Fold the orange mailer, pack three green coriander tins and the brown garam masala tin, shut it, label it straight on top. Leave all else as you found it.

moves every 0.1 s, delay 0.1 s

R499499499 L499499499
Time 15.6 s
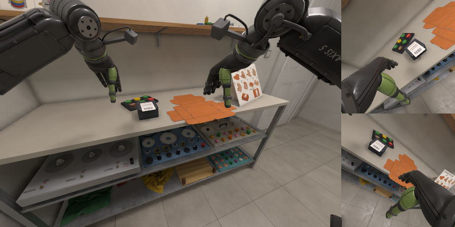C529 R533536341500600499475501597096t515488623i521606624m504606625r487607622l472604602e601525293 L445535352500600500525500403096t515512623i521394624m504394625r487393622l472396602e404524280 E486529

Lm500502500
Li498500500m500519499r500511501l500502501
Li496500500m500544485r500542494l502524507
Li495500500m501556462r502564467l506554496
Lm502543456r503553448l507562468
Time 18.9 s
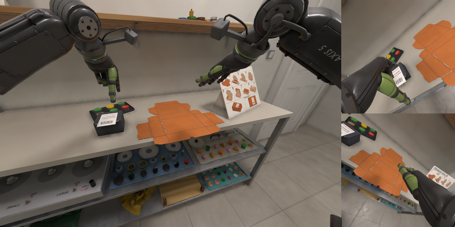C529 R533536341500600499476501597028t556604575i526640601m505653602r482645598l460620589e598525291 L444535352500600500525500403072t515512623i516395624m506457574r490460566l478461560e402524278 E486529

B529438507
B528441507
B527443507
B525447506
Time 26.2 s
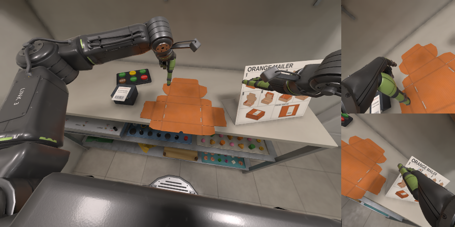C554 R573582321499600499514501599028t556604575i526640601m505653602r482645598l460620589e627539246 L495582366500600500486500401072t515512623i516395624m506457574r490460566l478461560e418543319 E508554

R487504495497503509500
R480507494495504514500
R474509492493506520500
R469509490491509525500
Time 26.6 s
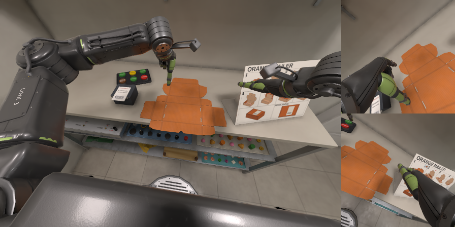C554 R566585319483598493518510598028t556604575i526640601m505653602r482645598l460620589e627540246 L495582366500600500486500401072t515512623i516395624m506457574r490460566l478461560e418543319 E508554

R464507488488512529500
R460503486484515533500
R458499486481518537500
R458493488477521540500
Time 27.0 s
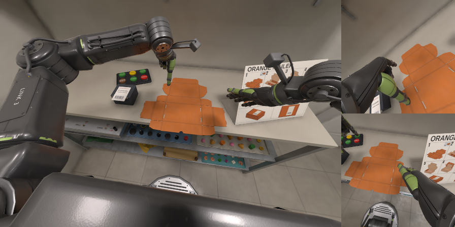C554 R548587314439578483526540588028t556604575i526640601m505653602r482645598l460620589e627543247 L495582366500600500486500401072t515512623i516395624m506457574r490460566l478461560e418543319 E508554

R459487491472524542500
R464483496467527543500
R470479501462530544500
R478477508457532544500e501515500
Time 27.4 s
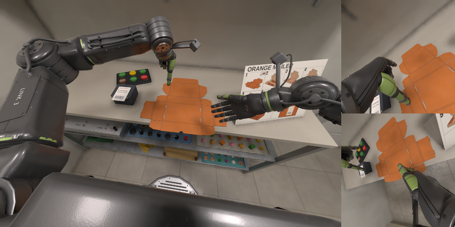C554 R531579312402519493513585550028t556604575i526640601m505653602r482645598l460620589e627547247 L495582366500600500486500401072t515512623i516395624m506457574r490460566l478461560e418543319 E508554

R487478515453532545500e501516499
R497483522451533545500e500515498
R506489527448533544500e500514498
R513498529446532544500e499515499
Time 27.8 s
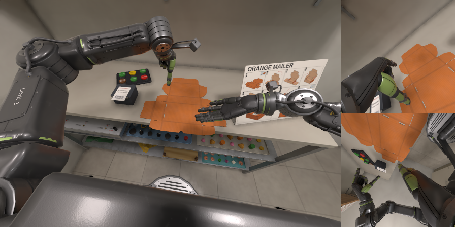C554 R527569322418470548459590487028t556604575i526640601m505653602r482645598l460620589e628553246 L495581366500600500486500401072t515512623i516395624m506457574r490460566l478461560e418543319 E508554

R518508529446531543500e500514498
R522518526446531542500
R524527522447530541500 L499499499
R524535516449530539500
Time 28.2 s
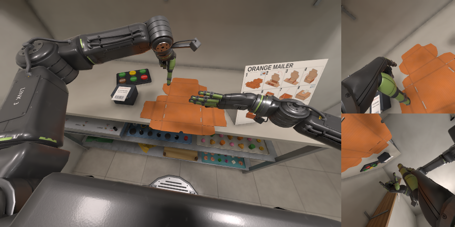C554 R538575336468495595407523470028t556604575i526640601m505653602r482645598l460620589e628559245 L495581366500600500486500401072t515512623i516395624m506457574r490460566l478461560e418543319 E508554

R522541508452529537500
R519544500454528534500
R517544494457527531500
R513542489461525527500
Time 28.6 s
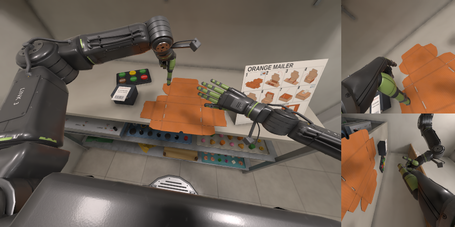C554 R549596339496555583408465519028t556604575i526640601m505653602r482645598l460620589e627564244 L495581366500600500486500401072t515512623i516395624m506457574r490460566l478461560e418543319 E508554

R509539485465523524500
R506535483469521520500
R504529482473519516500
R503523483477515513500
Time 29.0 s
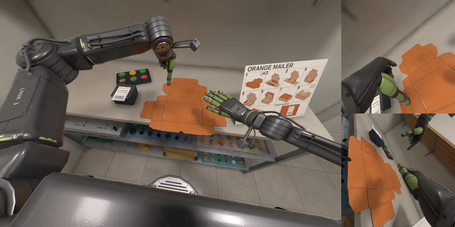C554 R553614331494588547437460567028t556604575i526640601m505653602r482645598l460620589e627568242 L495581366500600500486500401072t515512623i516395624m506457574r490460566l478461560e418543319 E508554

R501518485482512510500
R501513489488509506500
R499506493493505503500
R499501496
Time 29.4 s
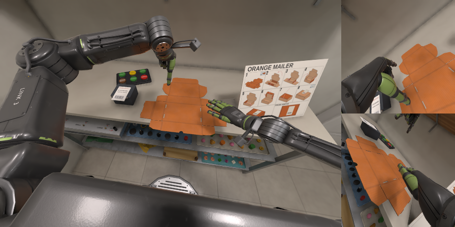C554 R554622325488596526454472584028t556604575i526640601m505653602r482645598l460620589e627569242 L495581366500600500486500401072t515512623i516395624m506457574r490460566l478461560e418543319 E508554

hold
R499499499500500500500
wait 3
R498498499
hold
R498498499
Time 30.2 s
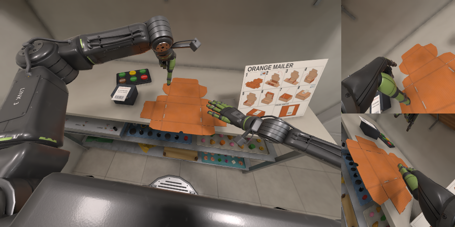C554 R553622324487596524455473585028t556604575i526640601m505653602r482645598l460620589e627569242 L495581366500600500486500401072t515512623i516395624m506457574r490460566l478461560e418543319 E508554

hold
hold
R485505500 L499510508500498500500t500497501i500503501
R469511502e488528521 L498522518500496500500t500488501i500511501
R458517503e481537528 L498532526500495499500
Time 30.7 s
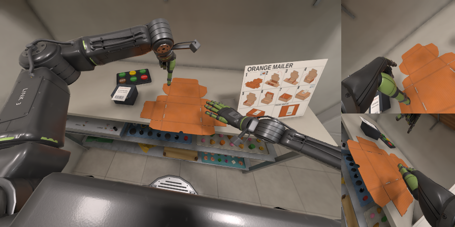C554 R549624325487596524455473585028t556604575i526640601m505653602r482645598l460620589e626570244 L495585368500600500488500401069t515511623i516396624m506457574r490460566l478461560e418544320 E508554

R452520504 L497537530500493499500t500488500i500513497
R449520503 L498539531500493500500t500491496i499513489
R451520502 L498538531501493500500t500489490i500515483
R459523501 L498538531501493500500t501488483i501511486
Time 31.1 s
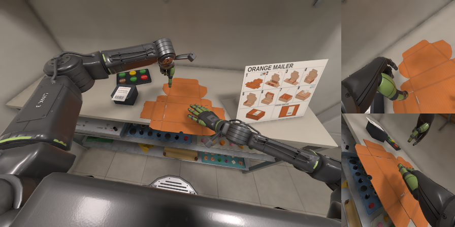C554 R529633326487596524455473585028t556604575i526640601m505653602r482645598l460620589e616588256 L494601381500600499498499400044t515495623i515416619m506457574r490460566l478461560e424552321 E508554

R468525501 L498538531501493500500t501491486e524519503
R482525500 L499538530501493500500t500492491i500503498e527518502
R494522500 L499536529501494500500t499496497i500503500e530519501
R500512499 L498534524501496500500t500496499i500502500e527519499
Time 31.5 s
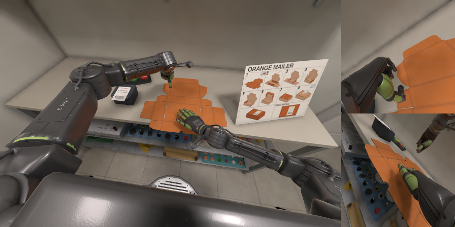C554 R518643327487596524455473585028t556604575i526640601m505653602r482645598l460620589e605600262 L494618395500600499508499400027t516483607i516424608m506457574r490460566l478461560e434560323 E508554

L498530519t500498499i501504499l501500499
R500499499 L497526515501499499500i500501500l501500500
R500499499 L497521511
L498512506
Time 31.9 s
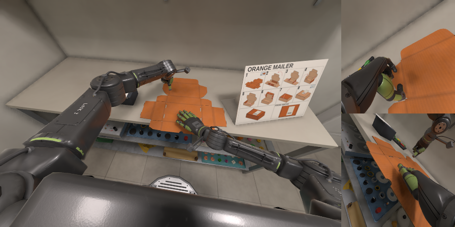C554 R518646327487596524455473585028t556604575i526640601m505653602r482645598l460620589e604601261 L492631403501600499511499401023t516480606i517427608m506457574r490460566l479461560e444568322 E508554

L499503501501500500500i500499500
hold
hold
hold
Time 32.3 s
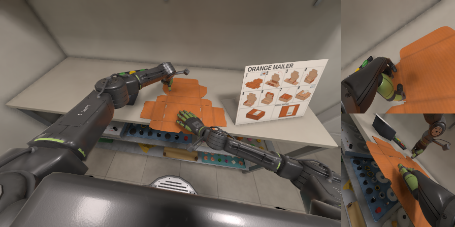C554 R518646327487596524455473585028t556604575i526640601m505653602r482645598l460620589e604601261 L492634405501600500511500401024t516480606i516426608m506457574r490460566l479461560e447570321 E508554

hold
L499498499
L499497498
hold
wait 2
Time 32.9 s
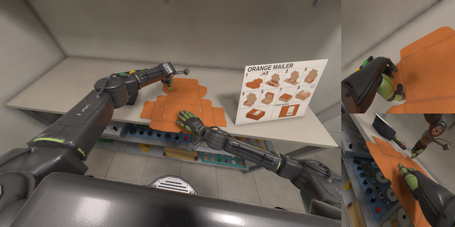C554 R518646327487596524455473585028t556604575i526640601m505653602r482645598l460620589e604601261 L492633404501600500511500401024t516480606i516426608m506457574r490460566l479461560e446569322 E508554

Lt504503506m500505500
Lt505506508m500500505
Lt504510507m499498508
Lt504513506m499497508
Lt503514505m499497508
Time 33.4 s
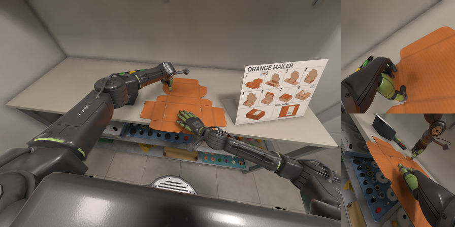C554 R518646327487596524455473585028t556604575i526640601m505653602r482645598l460620589e604601261 L492633404501600500511500401031t521488614i516426608m506457580r490460566l479461560e446569321 E508554

Lt503513504m500496508
Lt503512503m500496508
Lt503511502m500495508
Lt504509502m500495508
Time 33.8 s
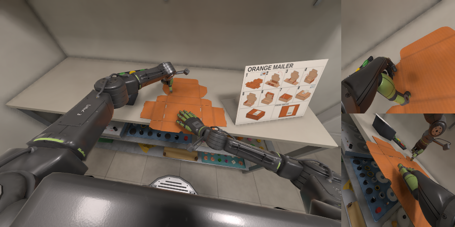C554 R518646327487596524455473585028t556604575i526640601m505653602r482645598l460620589e604601261 L492633404501600500511500401049t525504619i517425608m505453589r490460566l479461560e446569321 E508554

Lt503508501m500494507
Lt503508500m500493507
Lt503508499m500493507
Lt503508499m500493507
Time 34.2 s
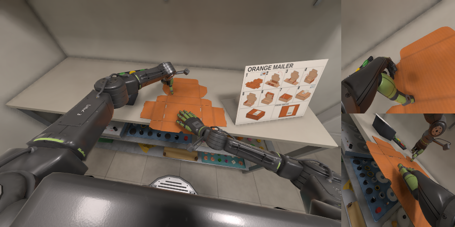C554 R518646327487596524455473585028t556604575i526640601m505653602r482645598l460620589e604601261 L492633404501600500511500401063t529514620i518424608m505448597r490460566l479461560e446569321 E508554

R499502499 Lt503507498m500492507
R499505499 Lt504507497m500492506
R499506499 Lt509505496m500491506
R499506499 Lm500491506
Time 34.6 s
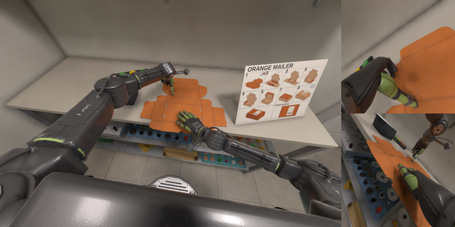C554 R518647327487596524455473585028t556604575i526640601m505653602r482645598l460620589e604602260 L492633404501600500511500401076t533523618i517425608m505440605r490460566l479461560e446569321 E508554

R500506499i501503496 Lt507502498m500490505
R500507499i501503496 Lt506501499m500490505
R500508499 Lt507500498m500489504
R500509498499500499500i501501497m499499501 Lt511501497m501489504
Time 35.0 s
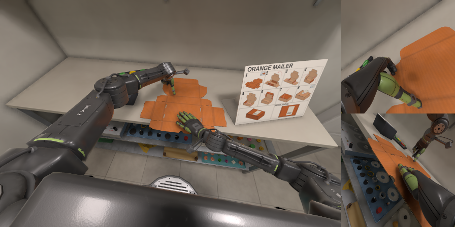C554 R518649327486596526455471585030t556604575i526643597m505655600r482645597l460620589e604603259 L492633405501600500511500401081t543524616i517425608m504429612r490460566l479461560e446570322 E508554

R499509490i501500498m499498502 Lt511502495m501489503
R499510481i501500498m500497503l500502497 Lm501488503
R498510475497501498500i502496502 Lt511503494m501488502
R499511472m501497504l500502497 Lt509501496m500488501
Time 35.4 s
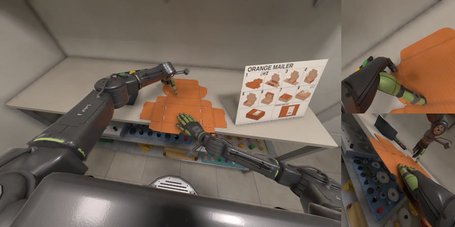C554 R518651323486595528456469584032t556604575i525646594m504657598r482647595l460621587e604605256 L492633404501600500511500401089t554524612i517426608m504415616r490460566l479461560e446570321 E508554

R499512471i503497501r501497503l500502497 Lt509500496m500488501
R500512472i502498500r501496504 Lt511499495m500488500
R500512473495501498500i502497502m501494507r501495505l501501497 Lt512499494m500487499
R500513476495501498500m501493509r501495505 Lt511499494m500487498
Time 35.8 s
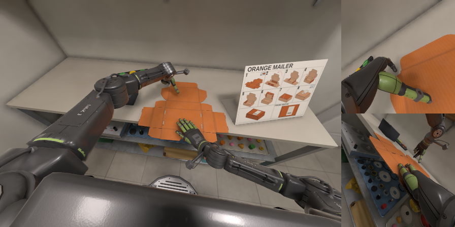C554 R517652314486595529456468584033t556604574i527646590m504658595r482648593l460623585e605607249 L492633405501600500511500401095t568522607i517426608m504399617r490460566l479461560e446570322 E508554

R500513486i502496505r501496505l500501498 Lt512500492m500488498
R501513496i501496506m501492511l500501498 Lt512501490m500491499
R501513498i501495507m501491512r501494507l500501497 Lt512501490m500493500
Ri501495508m501487515r501494507l500501497 Lt511501489m500495500
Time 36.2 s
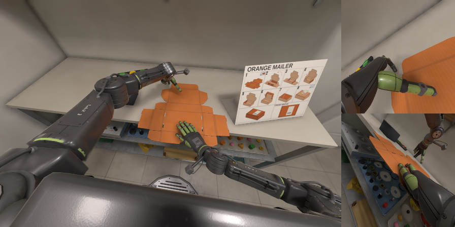C554 R517652311485594530457467584033t556604574i527647590m504659595r482649592l460624584e604608246 L492633405501600500511500401096t583518599i517426608m504385616r490460566l479461560e446570322 E508554

Rm501486515r501494507l500502496 Lt510499490m500495500
Ri501494508m502486515r501493508l500502495 Lt509500490m500495500
Rt500499501m502486515r501493509l499503494 L498500499t508498492m500496500
R502515496r501492509l499502496 L494503496500498500500t507498493m500496500
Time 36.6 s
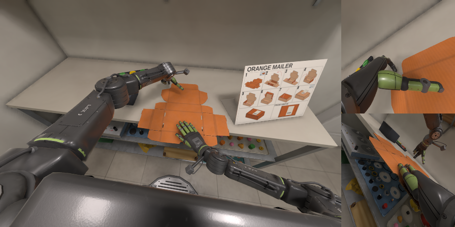C554 R517652311485594531457466584033t556604574i527646592m504657597r482647593l460625583e604608245 L492633405501600500511500401096t596516587i517426608m504379616r490460566l479461560e447570322 E508554

Ri501494508m502486515l499501499 L490507493501496501500t507497491m500496500
R501515496t499500501m502485516r501491510l500500501 L492509494501497501500t508498488m500496500
Rt501499501i500493509m502484516 L496509497t509498486m500496500
R502516496i500492510m502483517 Lt510494485m500496499
